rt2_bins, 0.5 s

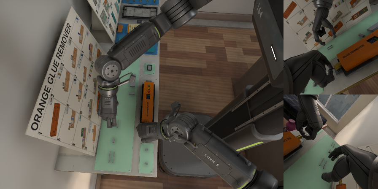R 472 72 42, 0 0 -100, 1 100 0, 45, tips 12 10 104, 19 69 105, 5 68 105, -8 34 56, -18 33 50. L 348 109 14, 1 -16 -99, -100 -8 0, 0, tips 11 -34 90, 16 -44 92, 5 -38 53, -9 -36 47, -18 -35 43. Base. Camera 369 298 687, 1 -45 -89, -100 -6 2

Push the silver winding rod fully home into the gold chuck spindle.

0 128 128 128 128 128 128 111 128 128 128 128 128 128 128 128 128 128 128 128 128 128 128 128 130 128 128 128 128 255 128 128 128 128 128 128 128 128 128 128 128 128 128 128 128 128 128 128
